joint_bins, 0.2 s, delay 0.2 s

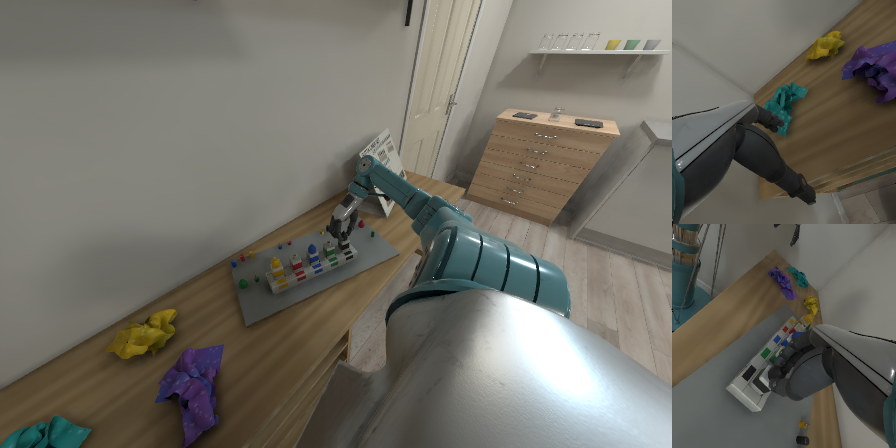R joints 15 64 12 62 95 -96 -91, 371 -576 889, 0 0 -100, 43 90 0, 18, tips 15 31 124, 24 65 125, 6 64 125. L joints 12 9 -17 144 0 -114 19, 374 179 914, -6 0 -100, -100 0 6, 96, tips 15 12 123, 21 -106 124, 4 -106 125. Torso joints 302. Base. Head -60 38. Camera 114 -75 1370, 39 -68 -61, -87 -50 0

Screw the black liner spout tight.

91 108 168 174 95 161 212 7 127 129 128 128 128 128 128 128 128 129 128 128 128 128 127 128 255 128 128 128 128 128 128 128 128 128 127 128 128 128 128 128
